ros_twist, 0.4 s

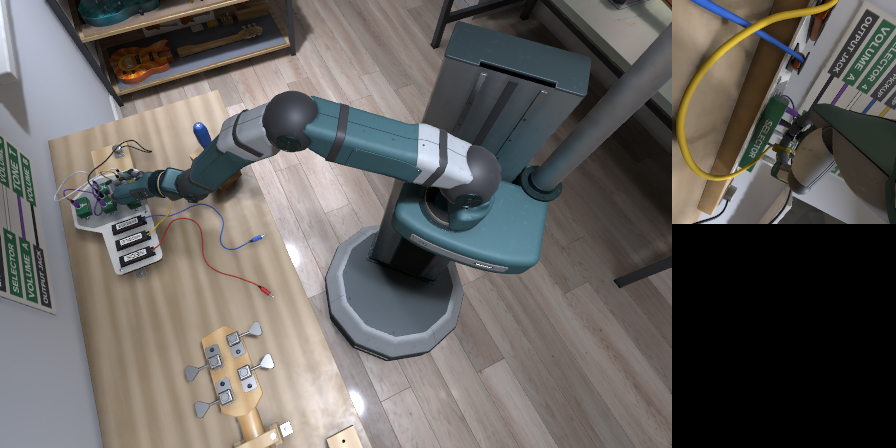R 226 -780 874, -38 -88 -28, 91 -41 6, 0, tips 17 36 106, 20 55 109, 6 45 63. Base. Camera 521 -112 1712, -41 -12 -90, -36 93 3

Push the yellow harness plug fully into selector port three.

twist: {linear: {x: 0.000, y: 0.002, z: -0.005}, angular: {x: 0.00, y: 0.00, z: 0.00}}
gripper: {position: 0.000}
thumb: {thumb_x: 0.002, thumb_y: 0.018, thumb_z: -0.014}
index: {index_x: 0.003, index_y: -0.015, index_z: -0.014}
middle: {middle_x: 0.000, middle_y: 0.000, middle_z: 0.000}
cmd_vel: {linear: {x: 0.000, y: 0.000}, angular: {z: 0.000}}
